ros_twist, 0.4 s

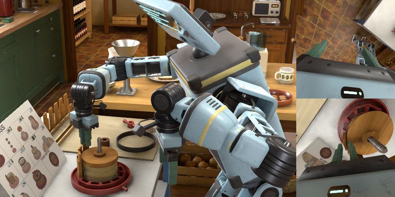R 513 -133 139, 0 -1 -100, -64 77 0, 20. L 306 411 310, 0 0 -100, 0 -100 0, 110. Base. Camera 546 1473 944, -16 -92 -37, -98 17 0

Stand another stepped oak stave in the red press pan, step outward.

right_twist: {linear: {x: 0.017, y: -0.150, z: 0.074}, angular: {x: 0.01, y: 0.00, z: -0.94}}
right_gripper: {position: 0.030}
left_twist: {linear: {x: 0.000, y: 0.000, z: 0.000}, angular: {x: 0.00, y: 0.00, z: 0.00}}
left_gripper: {position: 0.110}
cmd_vel: {linear: {x: 0.000, y: 0.000}, angular: {z: 0.000}}
